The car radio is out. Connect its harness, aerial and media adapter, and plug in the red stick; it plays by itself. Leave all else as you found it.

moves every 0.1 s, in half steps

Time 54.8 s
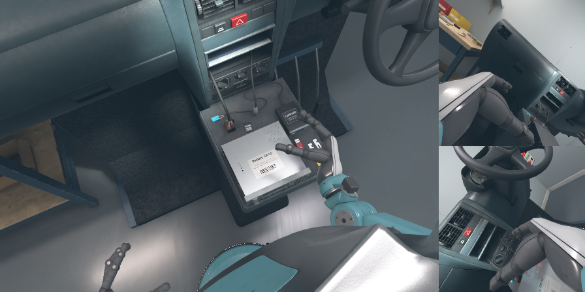C567 R530656324419498559556528578096t515488623i521606624m504606625e590602242 L448661253564509577577502436096t515512623i521394624m504394625e456612153

hold
B499499497
B498496487
B496491475
B494486463
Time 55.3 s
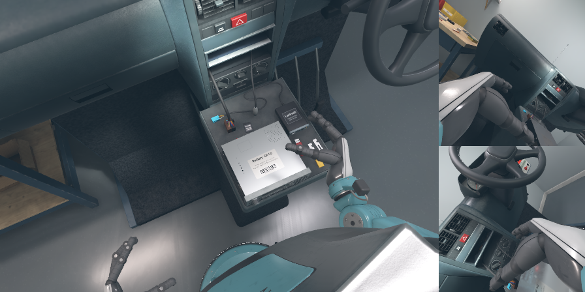C567 R538655323423498563560528575096t515488623i521606624m504606625e593602239 L453661256568509573573502432096t515512623i521394624m504394625e455612155

B492483453
B490480443
B489478436
B488476430
B487475427
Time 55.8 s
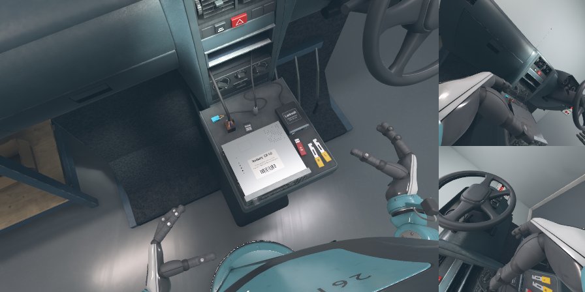C567 R576656315440498580576528558096t515488623i521606624m504606625e609602221 L477661271583509555555502416096t515512623i521394624m504394625e455612171

B486474426
B487475427
B488476430
B488478435
B489480441
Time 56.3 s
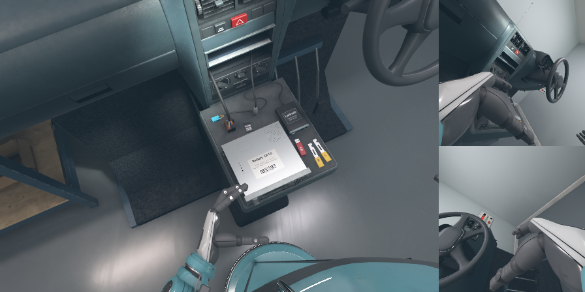C567 R615656295463498593589528536096t515488623i521606624m504606625e621602196 L508661279595509531531502405096t515512623i521394624m504394625e460612189

B492483450
B494486461
B495490472
B497494484
hold
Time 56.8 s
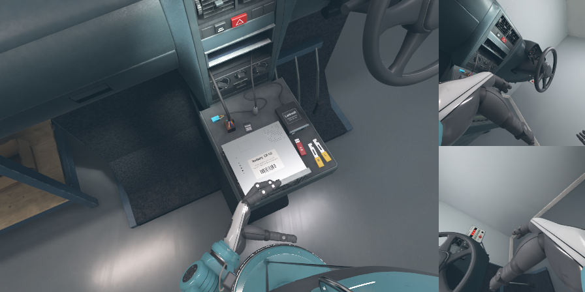C567 R630656284474498597593528525096t515488623i521606624m504606625e625602182 L521661280598509519519502402096t515512623i521394624m504394625e464612198

hold
hold
hold
hold
R486492502504490490500 L489478515499502513500
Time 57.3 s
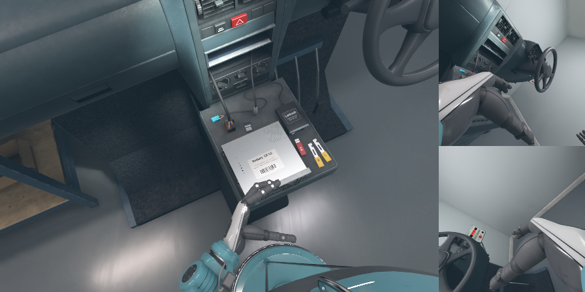C567 R629655284474498596593527526096t515488623i521606624m504606625e625602182 L521661280598510519519502402096t515512623i521394624m504394625e464612198

R467482505508480477500 L476456532496502528500
R456478508510474472500 L469438544494502537500
R453476507511472469500 L466428549494504542500
R453474507511472469500 L468422553495504545500
R452474510513472469500 L469422554497504545500
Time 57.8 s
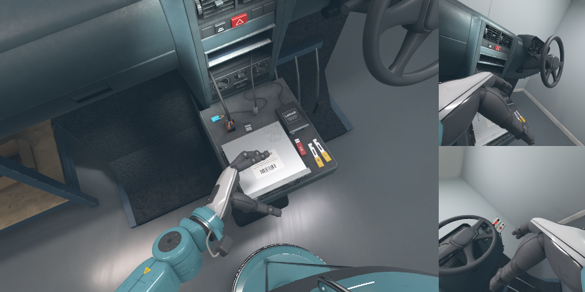C567 R616649286451500587587499549096t515488623i521606624m504606625e630602185 L513644293588546515515505401096t515512623i521394624m504394625e437600206

R452474510513470469500 L464422554495502545500e384392632
R452474510510470467500 L460426554493502546500e418394619
R454474509510470467500 L461430551493502546500e450410593
R451472508513472469500 L464428552493504546500e471426575
R451472508513472469500 L466426553493504546500
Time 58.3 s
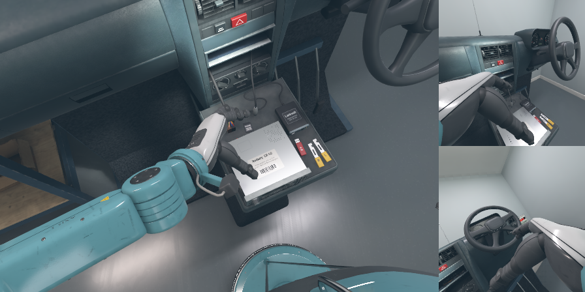C567 R602642288431510572567469568096t515488623i521606624m504606625e638601189 L502626307561578510510505401096t515512623i521394624m504394625e417575234

R450472510511470469500 L468426553493504546500
R452472510511470469500 L470426552493504546500
R451472508511470469500 L471428554493504546500
R451472508512470467500 L469428554493504546500
R450472510512472467500 L469428554493504546500
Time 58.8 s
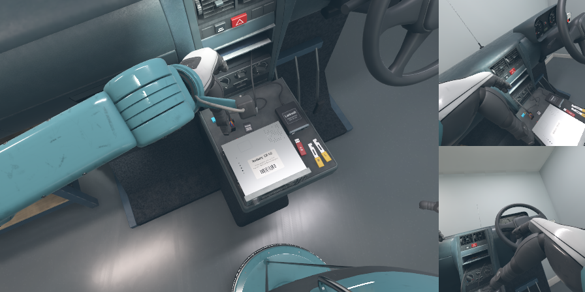C567 R588636289419526553533446578096t515488623i521606624m504606625e647598195 L492607321524597504505503400096t515512623i521394624m504394625e419566252

R449472508511472469500 L470428552493504546500
R449470508511470469500 L472430551495504545500e535462572
R449470508511470469500 L474440546495502539500
R448470511511472469500 L479452537496502532500
R446472510510472467500 L489474520499502518500
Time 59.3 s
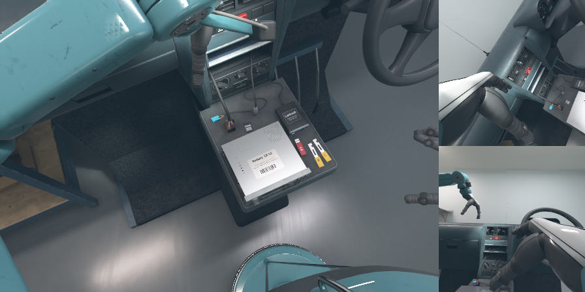C567 R574629292418546535495435575096t515488623i521606624m504606625e655596205 L484592332489599500501500400096t515512623i521394624m504394625e428557269

R447470507512470467500 L496492506500500506500
R447470507513470469500
R447470509511470469500
R446470510511470469500
R445470508511472469500
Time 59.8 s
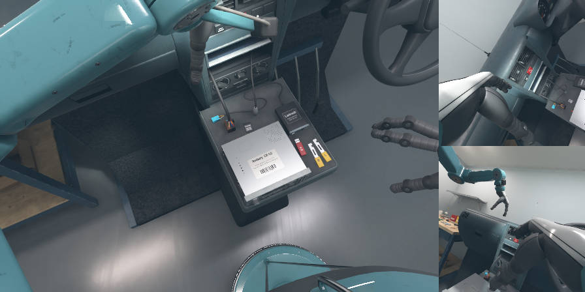C567 R560622293428566520457434561096t515488623i521606624m504606625e662591227 L484591333488599500502500400096t515512623i521394624m504394625e429557270

R447470507511472469500
R449472508509472470500
R447472509508472468500e486452621
R445472508510472467500
R443470504510470467500
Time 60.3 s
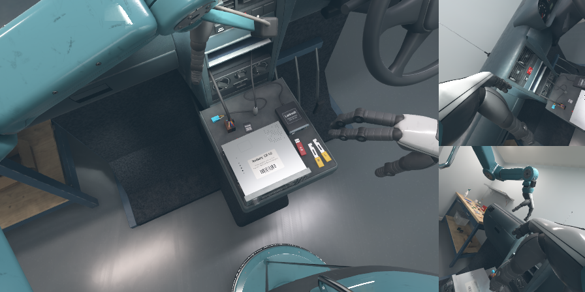C567 R546615295446584511426447541096t515488623i521606624m504606625e660580258 L484591333488599500502500400096t515512623i521394624m504394625e429557270

R444472506510470467500
R448474505509472470500
R457476505509476475500
R475484502506486484500
hold
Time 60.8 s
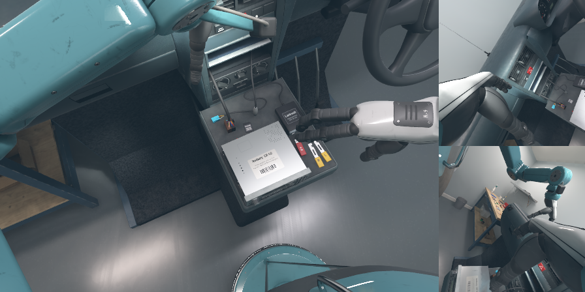C567 R536610296464593509410463521096t515488623i521606624m504606625e648566281 L484591333488599500502500400096t515512623i521394624m504394625e429557270

hold
R500500500
hold
R498504501 L498504501
R498512501e501518497 L498512501e502522499
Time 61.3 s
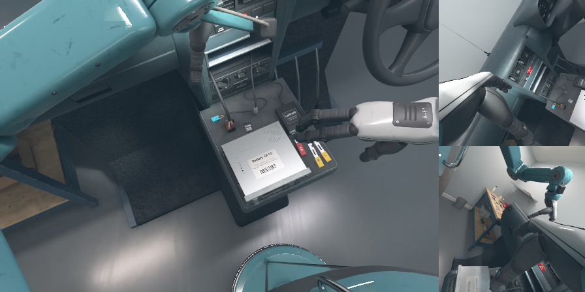C567 R536611296463593509410462521096t515488623i521606624m504606625e647566281 L484592333488599500502500400096t515512623i521394624m504394625e429557270

R500520500e500534496 L500520500e504538500
R500528500e501544497 L500530500e505548502
R500536500e501548497 L500536500e503552503
R500544500e501554497 L500544500e503558503
R500552500e500560496 L501552502e503560501
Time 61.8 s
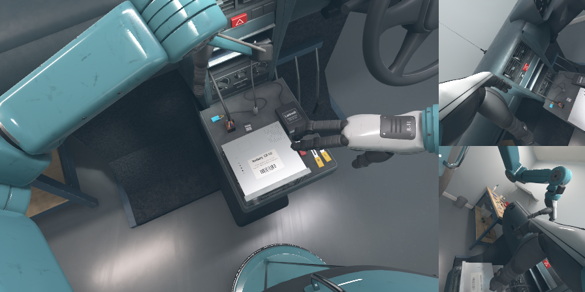C567 R536621296463593509410462521096t515488623i521606624m504606625e647578280 L484602333488599500502500400096t515512623i521394624m504394625e430570270

R500556500e500562494 L500556500e503562501
R501548502e501556497 L500548500e503556501
R500542500e500552500 L500542500e502552504
R500544500e500554500 L500544500e502552504
R500546500e500554500 L500546500e502554504
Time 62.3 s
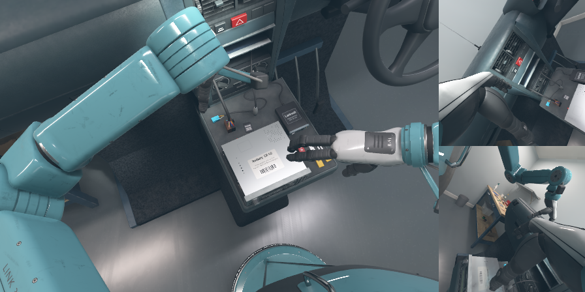C567 R536634296463593509410462521096t515488623i521606624m504606625e647593280 L484615333488599500502500400096t515512623i521394624m504394625e430585270

R500546500e500554500 L500546500e502554504
R500542500e500552500 L500542500e502552506
R500542500e500552500 L500542500e502550506
R500540500e501550502 L500542500e502548506
R500544500e501552502 L500544500e502550506
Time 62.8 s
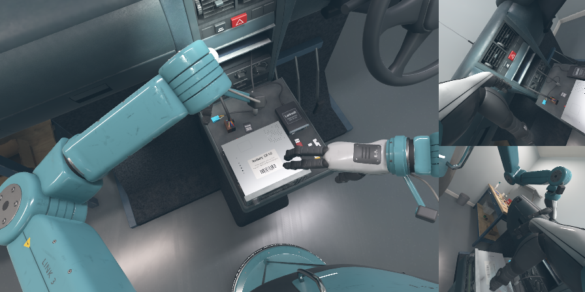C567 R536645296463593509410462521096t515488623i521606624m504606625e648607280 L484627333488599500502500400096t515512623i521394624m504394625e430599271

R500546500e500554500 L501546502e502552506
R501542502498500501500e501552502 L500544500498500501500e502550506
R501542502e499552503 L500542500e500550506
R500544500e499554503 L500544500e500552504
R500542500e499552503 L500542500e500550504
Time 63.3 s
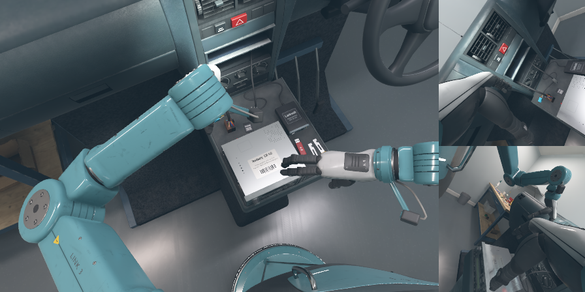C567 R536657296463593508410462522096t515488623i521606624m504606625e648622280 L484639333488599499502499400096t515512623i521394624m504394625e431613273

R500540500e499550503 L500540500e500548504
R500540500e499552503 L500540500e500548504
R500540500e499552503 L500540500e500550506
R500542500e499552503 L500542500e500550506
R500542500e499554503 L500542500e500550506
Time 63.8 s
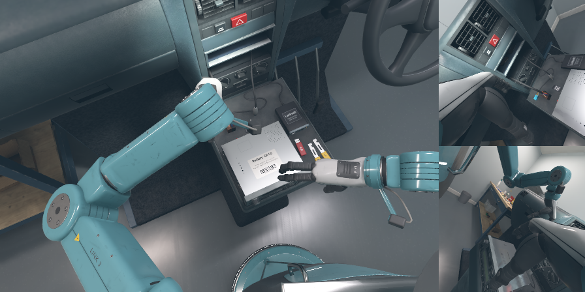C567 R536668296463593508410462522096t515488623i521606624m504606625e648635281 L484650333488599499502499400096t515512623i521394624m504394625e431626274

R500542500e499556503 L500542500e500552506
R500542500e497556503 L500542500e500554506
R500540500e497556503 L500540500e501554508
R499536498e497556503 L500536500e502552510
R499528498e496552506 L500528500e504548514
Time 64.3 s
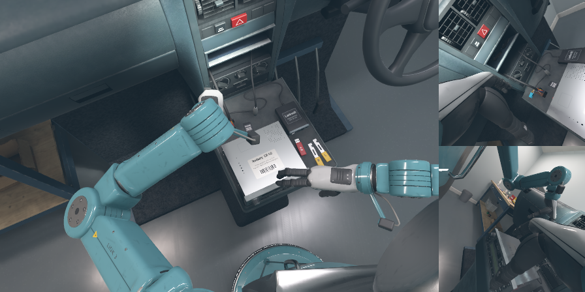C567 R536678296463593508410462522096t515488623i521606624m504606625e647650281 L484660333488599499502499400096t515512623i521394624m504394625e431640276

R500520500502500499500e497540503 L500520500500500500500e504538509
R500510500e497522499 Le504522505
Re498508496
hold
hold
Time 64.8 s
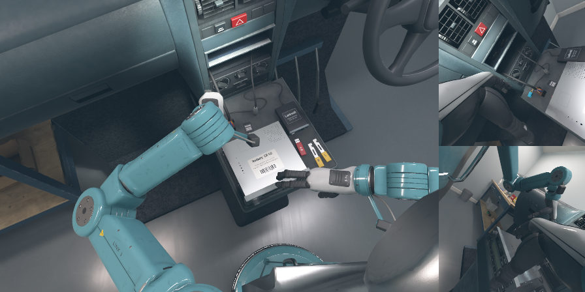C567 R536680296463593509410462521096t515488623i521606624m504606625e647656282 L484661333488599499502500400096t515512623i521394624m504394625e432645278

hold
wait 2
Li498500500m500512501
Li496500500m500543488
Li495500500m501558464
Lm502542455
